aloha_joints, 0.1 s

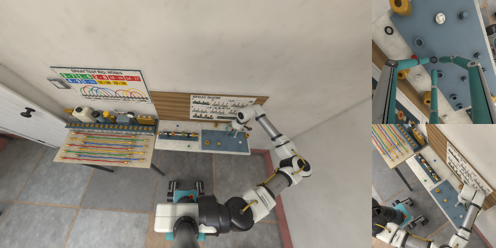R joints 82 65 -77 90 -96 91 88, 551 -361 33, 0 0 -100, -46 89 0, 27, tips 0 -20 200, 17 10 200, -18 10 200. Torso joints 282. Base. Camera 124 -9 980, 47 1 -88, 1 -100 -1
[1.437, 1.126, -1.345, 1.570, -1.673, 1.586, 1.530, 0.16, 0.000, -0.020, 0.200, 0.017, 0.010, 0.200, -0.018, 0.010, 0.200, 0.282, 0.000, 0.000, 0.000]

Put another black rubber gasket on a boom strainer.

[1.432, 1.125, -1.347, 1.569, -1.676, 1.580, 1.530, 0.15, 0.000, -0.020, 0.200, 0.017, 0.010, 0.199, -0.018, 0.010, 0.200, 0.282, 0.000, 0.000, 0.000]
